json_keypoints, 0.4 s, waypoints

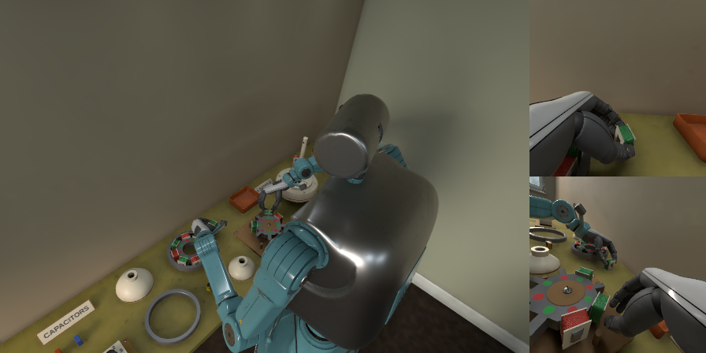R 403 -112 819, -18 39 -90, 78 61 11, 15, tips 15 32 124, 21 62 125, 4 63 125. L 518 93 792, 18 -74 -64, -97 -24 0, 28, tips 15 -23 125, 21 -66 126, 4 -66 126. Base. Camera -104 570 1733, 47 -59 -65, -74 -67 8
{"right": {"points": [424.7, -158.7, 927.5, 389.3, -122.8, 817.2, 416.6, -101.4, 820.9], "thumb": [15.1, 32.2, 124.1], "index": [21.0, 61.6, 125.3], "middle": [4.2, 62.6, 125.0]}, "left": {"points": [496.3, 181.9, 869.4, 494.8, 86.9, 792.3, 541.4, 98.4, 792.2], "thumb": [15.3, -23.0, 125.4], "index": [20.9, -66.0, 126.1], "middle": [3.6, -66.0, 126.1]}, "base": [0.0, 0.0, 0.000]}

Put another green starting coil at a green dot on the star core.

{"right": {"points": [423.0, -146.5, 926.9, 388.1, -111.7, 817.1, 404.7, -100.5, 817.1], "thumb": [15.8, 45.8, 120.1], "index": [21.1, 52.2, 122.6], "middle": [4.2, 56.9, 123.8]}, "left": {"points": [495.7, 182.2, 874.4, 503.1, 89.1, 797.6, 533.0, 96.4, 797.7], "thumb": [17.1, -48.1, 117.3], "index": [20.2, -51.5, 120.5], "middle": [4.7, -59.5, 122.6]}, "base": [-0.3, -0.1, 0.000]}
